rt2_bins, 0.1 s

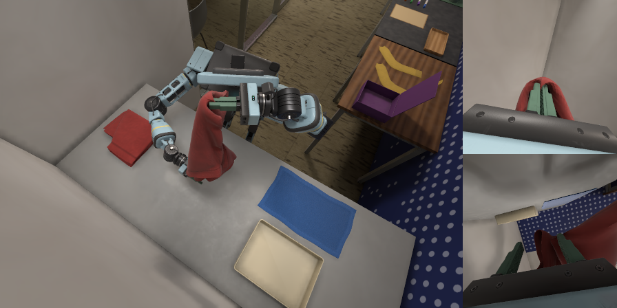R 602 58 901, 8 98 -17, -100 8 1, 68. L 554 107 1444, 48 -88 0, -88 -48 -1, 3. Base. Camera 870 302 1907, -40 -16 -90, -45 89 4

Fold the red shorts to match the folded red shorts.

0 128 128 128 128 128 128 97 128 128 128 128 128 128 255 128 128 128
